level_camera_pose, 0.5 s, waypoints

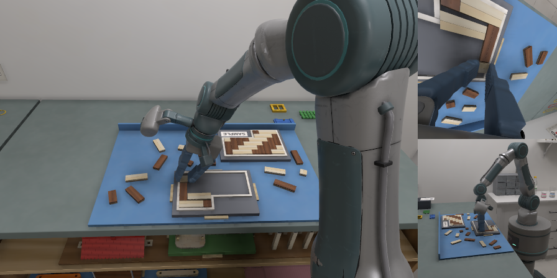R -55 554 549, -34 94 -1, -94 -34 -3, 18. Base. Camera 597, 2 61 79, 100 -4 0
R486638387466594499406466497018 B500500500

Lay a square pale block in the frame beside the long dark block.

R486639387466594499406466497021
